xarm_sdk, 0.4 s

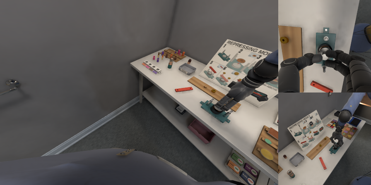R 536 -373 77, 0 0 -100, -80 60 0, 6, tips 0 -17 159, 15 11 161, -15 12 161. Base. Camera 128 14 546, 61 18 -77, 27 -96 -1
arm.set_servo_cartesian([535.8, -372.7, 76.8, -179.7, 0.1, -126.8])
arm.set_gripper_position(36)
arm.move_thumb(0.0, -17.4, 159.1)
arm.move_index(15.2, 11.4, 160.7)
arm.move_middle(-15.2, 11.6, 161.2)
base.move(0.0, 0.0, 0.0)

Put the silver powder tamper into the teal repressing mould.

arm.set_servo_cartesian([536.7, -373.5, 73.6, -179.8, 0.1, -126.8])
arm.set_gripper_position(0)
arm.move_thumb(0.0, -11.9, 156.0)
arm.move_index(15.2, 5.6, 157.6)
arm.move_middle(-15.2, 6.7, 158.2)
